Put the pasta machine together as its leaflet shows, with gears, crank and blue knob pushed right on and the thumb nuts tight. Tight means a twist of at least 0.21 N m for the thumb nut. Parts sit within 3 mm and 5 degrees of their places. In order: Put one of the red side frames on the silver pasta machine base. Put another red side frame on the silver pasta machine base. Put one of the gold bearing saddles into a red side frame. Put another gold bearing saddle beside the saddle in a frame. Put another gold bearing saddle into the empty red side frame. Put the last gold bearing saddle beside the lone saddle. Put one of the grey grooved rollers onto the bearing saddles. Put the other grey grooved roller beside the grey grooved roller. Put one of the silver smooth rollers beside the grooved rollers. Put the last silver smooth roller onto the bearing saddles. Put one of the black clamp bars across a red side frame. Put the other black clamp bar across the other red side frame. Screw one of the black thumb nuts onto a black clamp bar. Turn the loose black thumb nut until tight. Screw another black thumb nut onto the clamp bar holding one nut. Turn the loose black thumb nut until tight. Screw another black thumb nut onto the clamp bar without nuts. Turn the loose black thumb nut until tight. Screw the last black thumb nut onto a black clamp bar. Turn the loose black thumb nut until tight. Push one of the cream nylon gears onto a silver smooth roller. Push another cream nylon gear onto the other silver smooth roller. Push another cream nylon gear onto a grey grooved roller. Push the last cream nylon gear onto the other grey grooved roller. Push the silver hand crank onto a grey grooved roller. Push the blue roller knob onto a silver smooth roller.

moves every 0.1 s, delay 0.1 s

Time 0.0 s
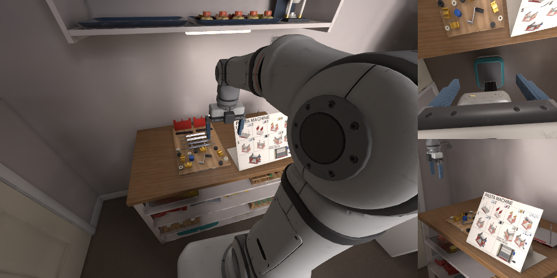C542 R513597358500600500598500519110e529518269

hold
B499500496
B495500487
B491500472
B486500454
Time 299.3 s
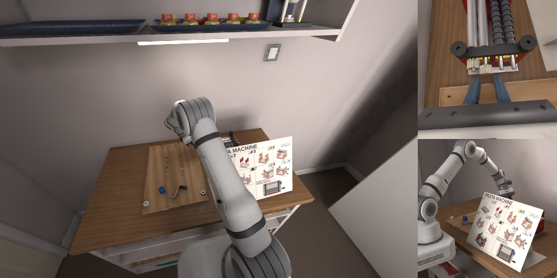C542 R482665413552585511521500402026e489562340

hold
hold
hold
hold
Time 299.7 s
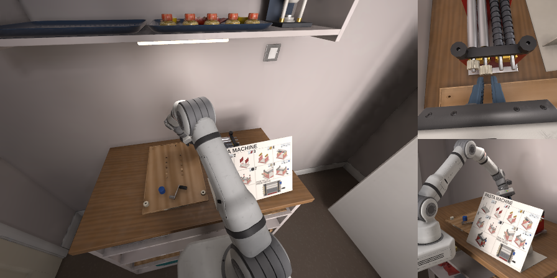C542 R483665413552585511521500402013e489562340

R503500500
R507500501
R509500502
R508500502
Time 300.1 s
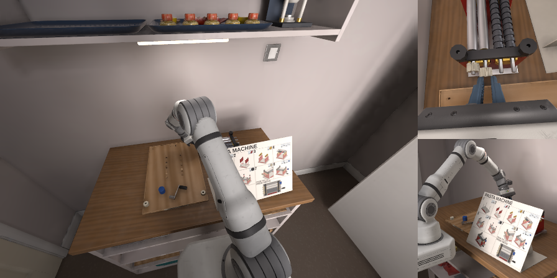C542 R484665414552585511521500402013e490562340

R505500501
R504500501
hold
hold
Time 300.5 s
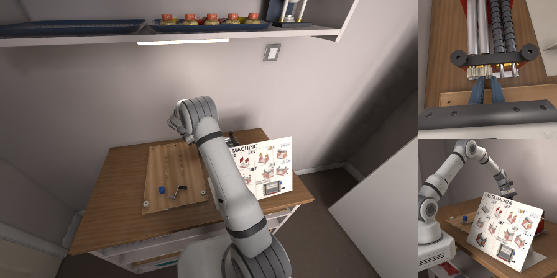C542 R486665414552585511521500402013e491561341

hold
R498489499
R494479497499500500523
R490472491496499501500
R487474484492497501500
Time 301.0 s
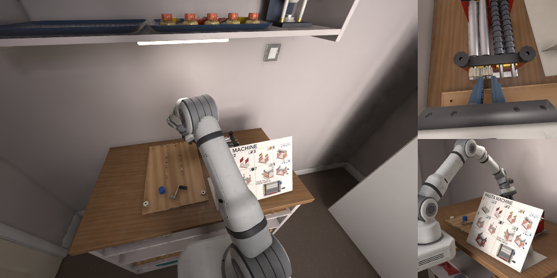C542 R485660414552585510521499402020e491558339

R479481472486493503500
R470489460481490505500
R465496452476488507500
R464501451473487508500
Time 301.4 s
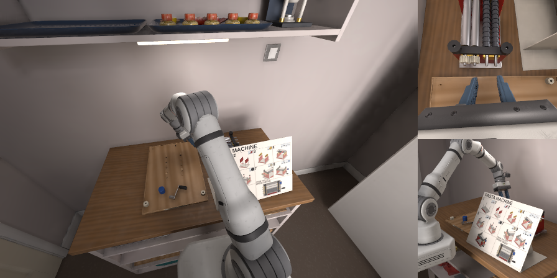C542 R475653401547588497532480407036e489554334

R464506450471485511500
R463508450470484514500
R463510449469483517500
R463511450469483519500
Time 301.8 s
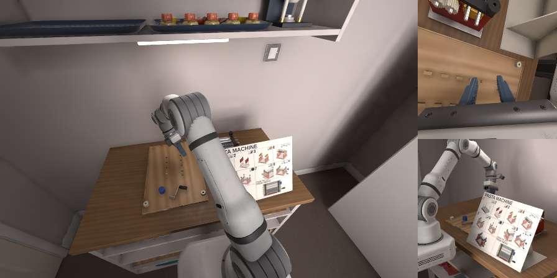C542 R463655383538589474552456426036e486555332

R463512451470484522500
R462512451471484524500
R463513450473485525500
R463514451475487526500
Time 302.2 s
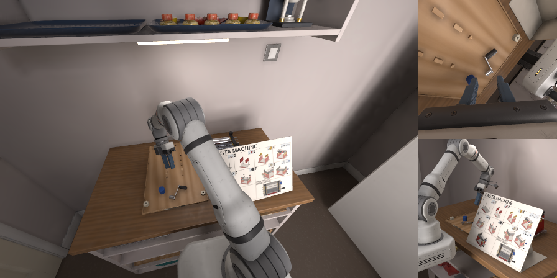C542 R448659364523581446579452462036e481560333

R464515453478489526500
R465515454480491526500
R465517455483493524500
R467520458486494521500
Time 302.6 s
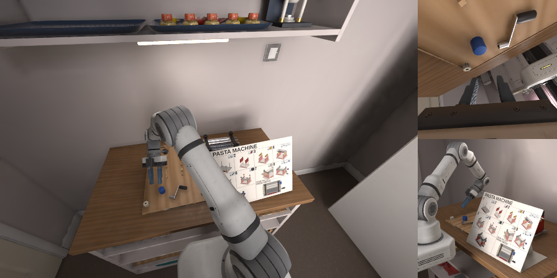C542 R433664344507566425596476489036e475566334

R476521468490496516500
R485520480493498511500
R494513491
R498505497499500502500
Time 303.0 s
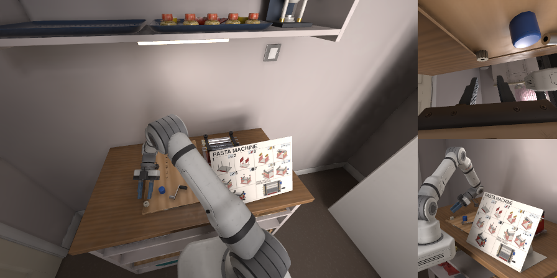C542 R423673331498553415600499497036e468575334

hold
hold
R500510500
R499519500
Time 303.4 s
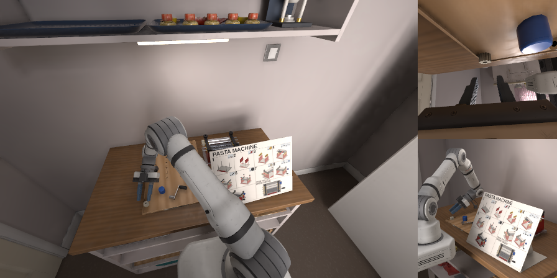C542 R422674330498553415600500497036e467575334

R499522500
R500518501
R500511500
hold
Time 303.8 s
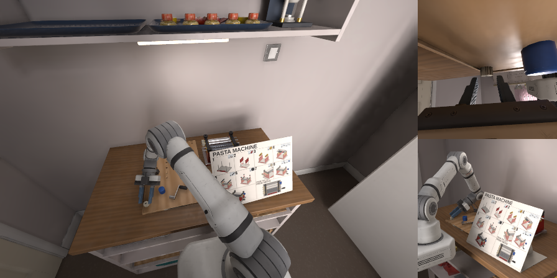C542 R422681330498553415600500497036e466580335

hold
R501499500500500500464
hold
hold
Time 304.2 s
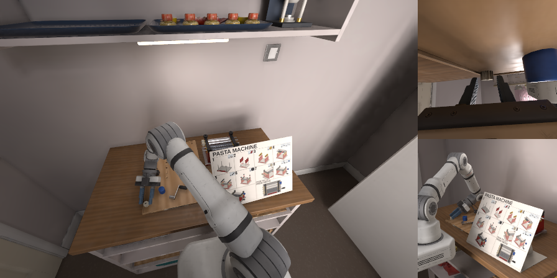C542 R422682330498553415600500497036e466581336

hold
hold
hold
hold
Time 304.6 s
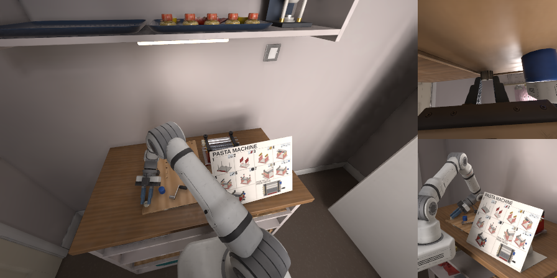C542 R422682330498553415600500497022e466581336

hold
R502488502501501497500
R506476507504502493500
R517470519508503485500
R527472531513505478500
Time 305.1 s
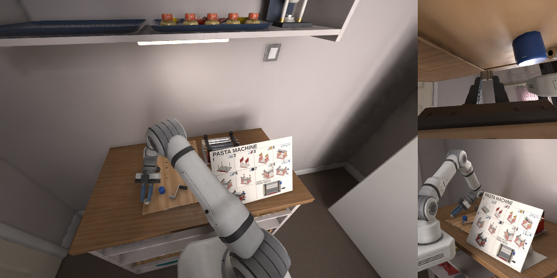C542 R424676332500556417600493495022e467577335

R535478541518508471500
R538482545522511468500
R539485546526513467500
R539487547529515468500
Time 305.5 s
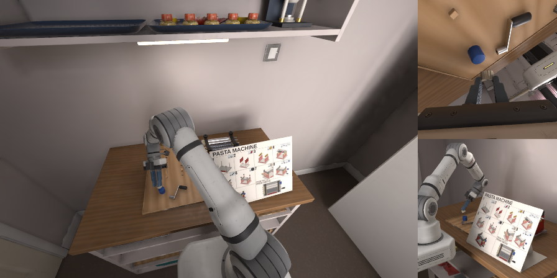C542 R438668349516572433588459476022e474567334

R539490548532517470500
R538492549534518473500
R538493551536518477500
R539494552537518480500
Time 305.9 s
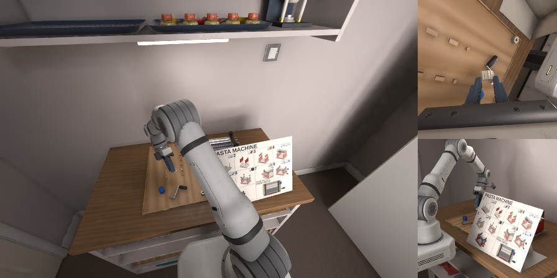C542 R453664368536586462557448437022e479560331

R539497552537518484500
R538500551535516488500
R539504549531514492500
R538506544526511495500
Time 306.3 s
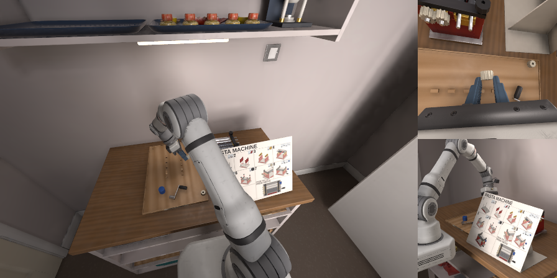C542 R469663389548587495530479407022e483556331

R534507531518507497500
R526505517510504498500
R515502506
hold
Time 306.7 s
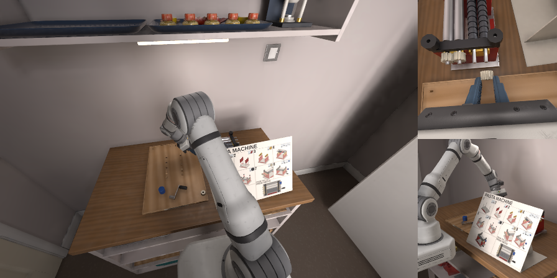C542 R482665400552585510520499402022e489555334

hold
hold
hold
R501500500
R503500500501500500500
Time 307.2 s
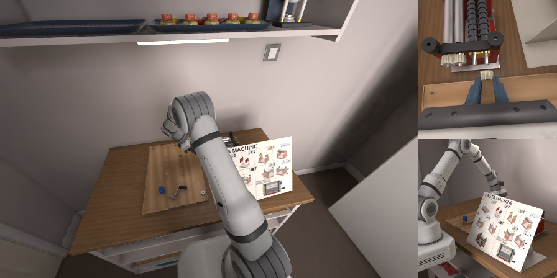C542 R482665400552585510520499402022e489555334

R505500501
R506500501
R506499501
R506499501
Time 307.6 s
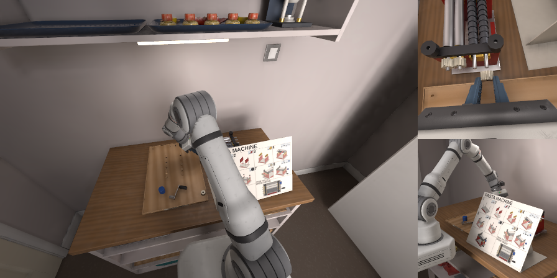C542 R484665401552585510520500402022e489555334

R506499501
R506500501
R506500501
R506500501
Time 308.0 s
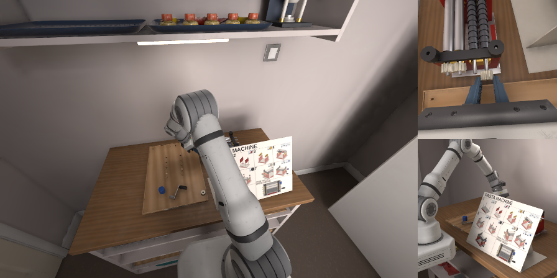C542 R486665401552585510520500402022e491554334

R506500501
hold
hold
hold
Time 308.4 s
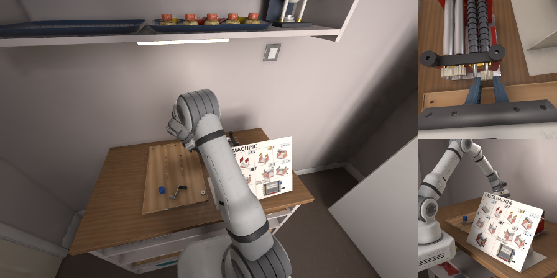C542 R488665401552585510520500402022e492554334

R500500500500500500510
R500500500500500500504
hold
hold
R498500499
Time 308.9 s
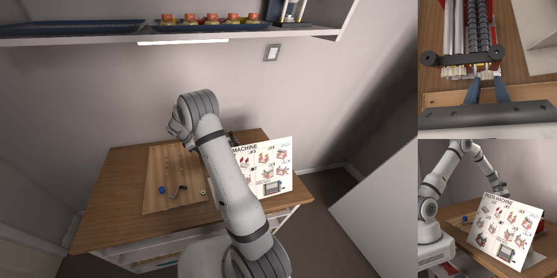C542 R488665401552585510520500402026e492554334

R493500498
R491500498
hold
hold
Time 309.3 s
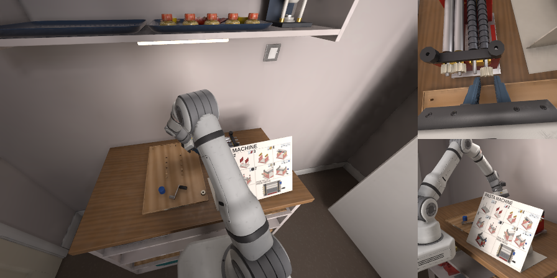C542 R486665401552585510520500402026e491554334

hold
R500499500500500500487
hold
hold
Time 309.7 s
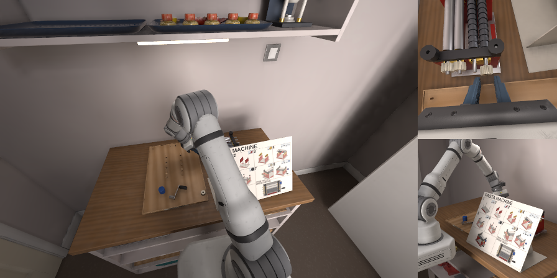C542 R485665401552585510520499402026e490554334

hold
hold
hold
R502500500
R505500500
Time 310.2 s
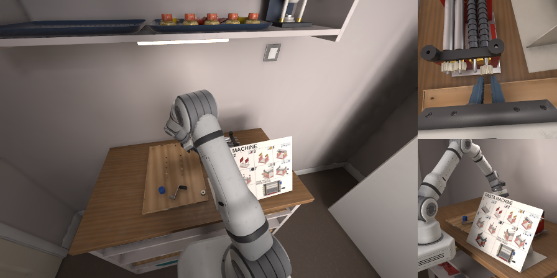C542 R485665401552585510520499402013e490554334

R508500501
R508500502
R507500502
R505500501
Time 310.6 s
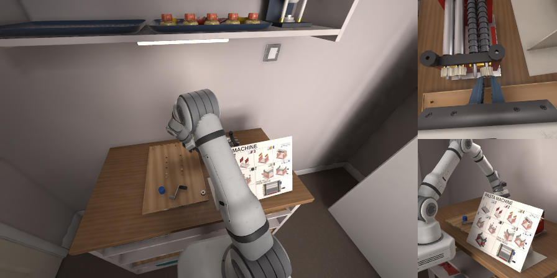C542 R488665402552585510520499402013e492554335

R504500500
hold
hold
R498489499
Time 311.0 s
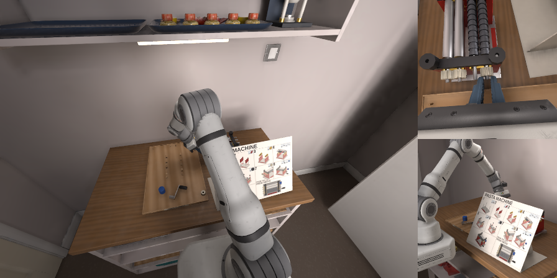C542 R489665402552585510520500402013e493553335

R494478497499499500523
R490471492493493499500
R488472484485486497500
R484480474476479495500
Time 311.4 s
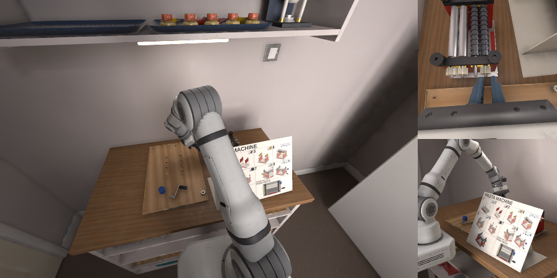C542 R486657400552585508526493404018e493550332

R482489464469474495500
R485499460466472496500
R490505461465471498500
R495508463464471500500
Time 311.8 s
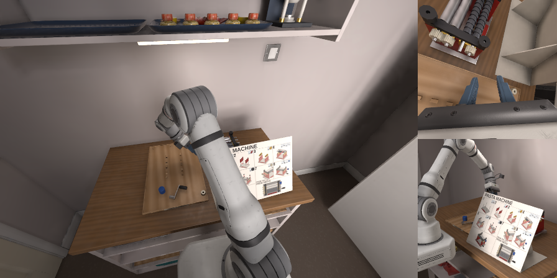C542 R480653386557582493556455430036e489549328

R498510464463472502500
R501511465463473503500
R504513466462473505500
R506513467462474507500
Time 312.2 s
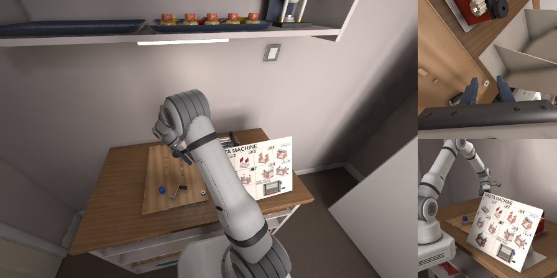C542 R480657371561575476575435487036e486551328

R509514467462476508500
R512515468462477510500
R514516468462477512500
R519518468462479513500
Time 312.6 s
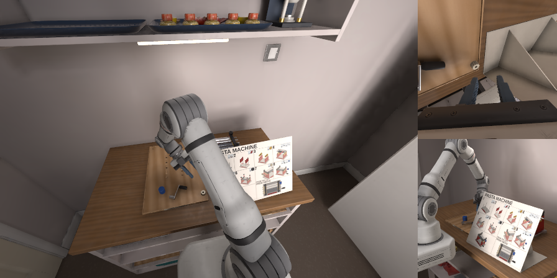C542 R484663358564565459576453545036e483555331

R522521469463481513500
R519522477471485511500
R514521486480490509500
R507513493489495505500
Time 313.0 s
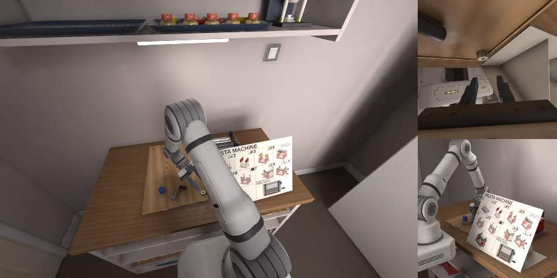C542 R492672346565554447565497576036e482562336

hold
R500500500
hold
R500501500
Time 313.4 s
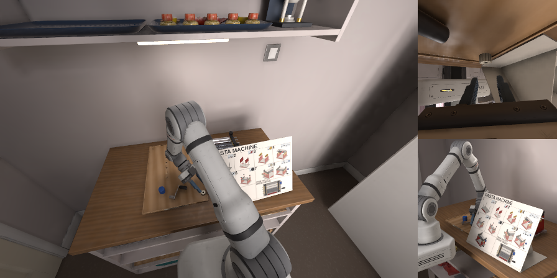C542 R493674346565553446564501577036e482564337

R500509500
R500518500
R500521500
R500518500
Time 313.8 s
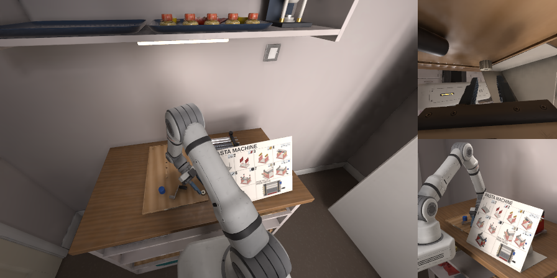C542 R493679346565553445564501577036e481568339

R500511500
hold
R500500500
R500499499501500500465
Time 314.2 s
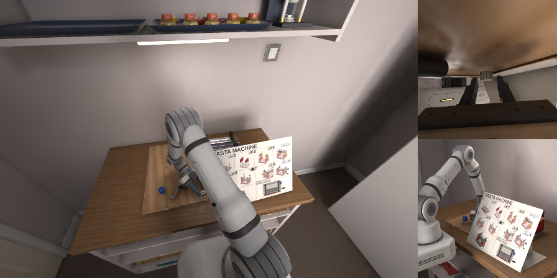C542 R493682346565553446564500577036e480570340

hold
R500500500500500500500
hold
hold
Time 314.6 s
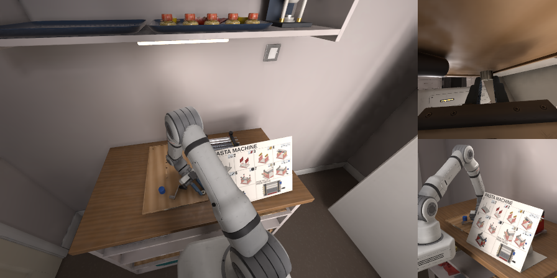C542 R493682346565553446564500577021e480570340

hold
R500487503505502498500
R499475507511505495500
R496469517522510492500
R493472527530515488500
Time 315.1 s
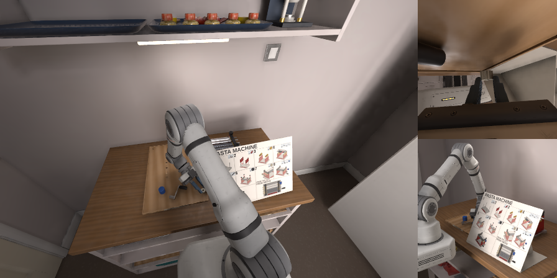C542 R492677347565555448566493575021e481565338

R491477534535519487500
R492483534536521488500
R491487533537522489500
R491489532536523490500
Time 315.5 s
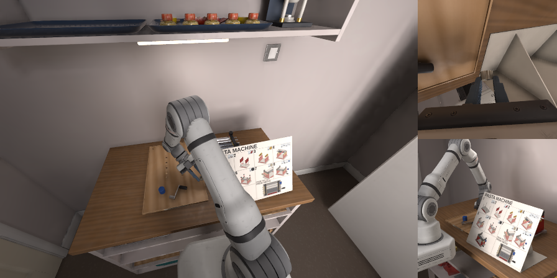C542 R489667361563567461577449538021e485557334

R490490532536523492500
R491492532536524494500
R491493532536525495500
R490494532535526496500
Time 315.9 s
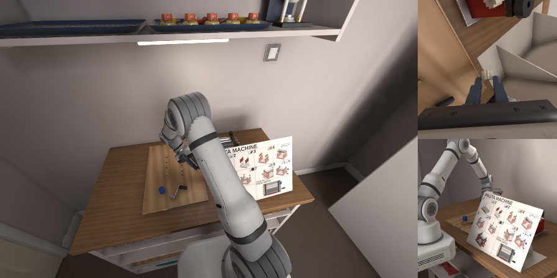C542 R485664372561575475575435489021e486555332

R489495533535527498500
R489496534535527500500
R488497536535528501500
R488500539534528503500
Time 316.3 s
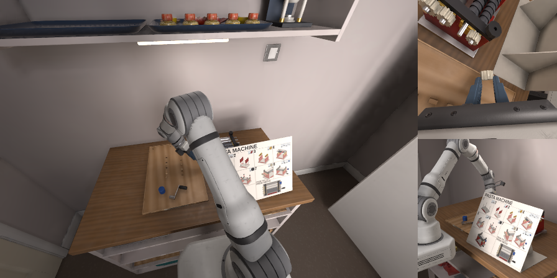C542 R481662386557581491558452434021e487554332

R490505541531527504500
R495508539527523505500
R505507528519516504500
R512504515511509502500
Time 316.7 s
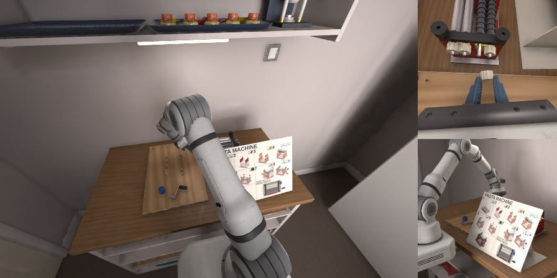C542 R477664404553585508525494403021e487558336

R511501505
R505500501
hold
hold
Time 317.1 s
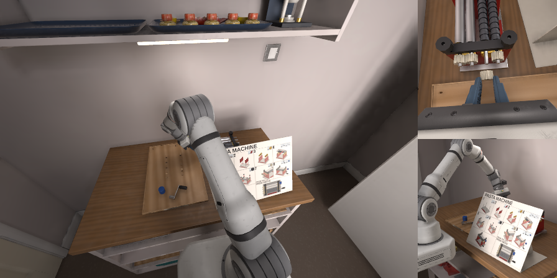C542 R480664406552585511520500402021e488558336

hold
R502500500
R505500501
R507500501
R506500501
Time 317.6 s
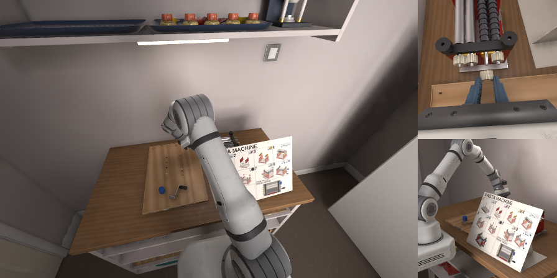C542 R481665406552585511521500402021e489558337

R505500501
R506499501
R506499501
R506500501
